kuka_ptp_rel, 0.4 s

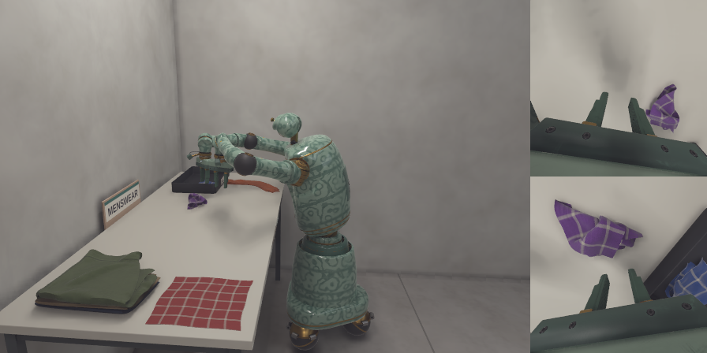R joints 126 -7 -97 46 -110 110 -32, 651 46 886, 5 3 -100, 76 -65 1, 34. L joints 137 54 -96 114 147 -117 0, 509 239 920, 5 -1 -100, 98 -17 5, 37. Torso joints 119. Base. Camera 18 2002 1436, 15 -96 -25, -99 -15 0

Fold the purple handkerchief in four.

R: PTP_REL {A1 -2.75, A2 -7.75, A3 -2.83, A4 -11.66, A5 0.68, A6 1.27, A7 -11.51}
